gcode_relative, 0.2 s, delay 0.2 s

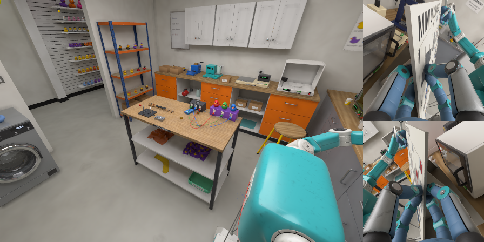R 505 -184 359, 14 97 -20, 26 -23 -94, 0, tips 0 -9 118, 5 0 123, 0 5 124, -11 0 120. L 504 190 355, 12 -97 -21, -26 -23 94, 0, tips 0 9 118, 6 0 123, 0 -4 124, -11 0 120. Base. Camera -156 -551 806, -45 72 -52, 85 53 -1

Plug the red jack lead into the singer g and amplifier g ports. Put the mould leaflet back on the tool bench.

T1 G91 G1 X-1.2 Y-0.1 Z2.2
T2 G91 G1 X-0.7 Y0.1 Z1.3
T2 M100 (thumb) 0.0 1.0 1.0
T2 M100 (middle) -1.0 0.0 -1.0
T2 M100 (ring) 0.0 -1.0 0.0
